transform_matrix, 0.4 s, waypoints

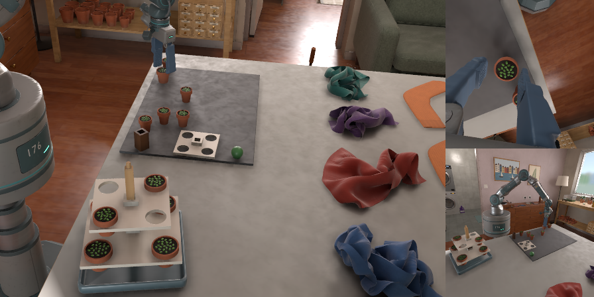R 327 508 917, -6 2 -100, -86 50 6, 58. Base. Camera 960 -966 1679, -21 79 -57, 96 29 5
matrix: -0.499 -0.864 -0.061 0.327 -0.866 0.499 0.023 0.508 0.011 0.065 -0.998 0.917; gripper: 0.058
base: 0.000 0.000 0.000

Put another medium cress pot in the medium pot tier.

matrix: -0.500 -0.864 -0.060 0.328 -0.866 0.499 0.024 0.507 0.009 0.065 -0.998 0.903
